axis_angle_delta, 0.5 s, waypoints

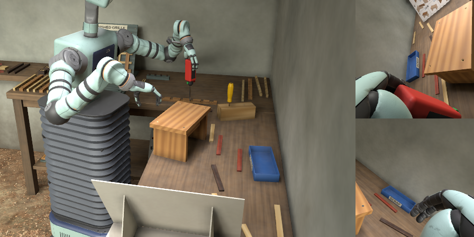R 515 -351 333, 1 37 -93, 91 39 16, 53, tips 13 7 105, 18 72 106, 4 72 105. L 454 243 295, 7 7 -99, -77 64 -1, 36, tips 22 -14 105, 16 -64 106, 2 -61 105. Base. Camera 1138 -1584 893, -35 84 -41, 92 39 2

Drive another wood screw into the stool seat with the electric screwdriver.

right position: 0.0 0.0 0.0; rotation: -0.92 0.37 0.07 0.3; gripper: 5.3; thumb: 0.0 0.0 0.0; index: 0.1 0.1 0.0; middle: 0.0 0.1 0.0
left position: -1.5 4.8 -5.3; rotation: 0.35 0.48 0.80 0.8; gripper: 2.0; thumb: -0.1 -1.3 -0.2; index: 0.0 1.0 -0.2; middle: 0.0 0.4 -0.1
base: 0.0 0.1 0.0
